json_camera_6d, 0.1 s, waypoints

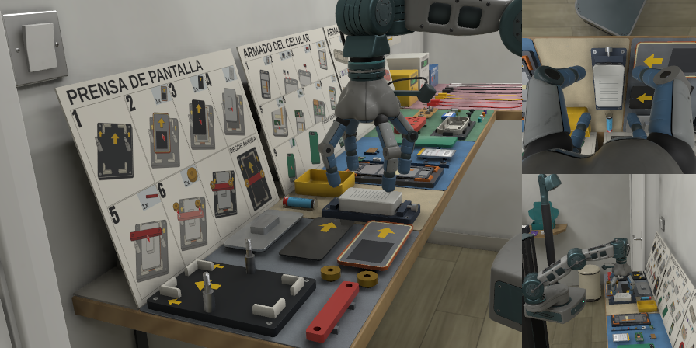R 185 -5 975, 8 95 30, -95 16 -25, 108, tips 0 -64 157, 64 0 158, 0 64 158, -64 0 158. Camera 379, -8 -95 -30
{"arm": {"position": [0.185, -0.005, 0.975], "rotation": [0.289, 0.260, -0.921, -0.954, 0.162, -0.253], "gripper": 0.108, "thumb": [0.000, -0.064, 0.157], "index": [0.064, 0.000, 0.158], "middle": [0.000, 0.064, 0.158], "ring": [-0.064, 0.000, 0.158]}}

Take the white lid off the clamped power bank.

{"arm": {"position": [0.188, 0.020, 0.984], "rotation": [0.290, 0.260, -0.921, -0.954, 0.161, -0.255], "gripper": 0.108, "thumb": [0.000, -0.063, 0.157], "index": [0.064, 0.000, 0.158], "middle": [0.000, 0.064, 0.158], "ring": [-0.064, 0.000, 0.158]}}
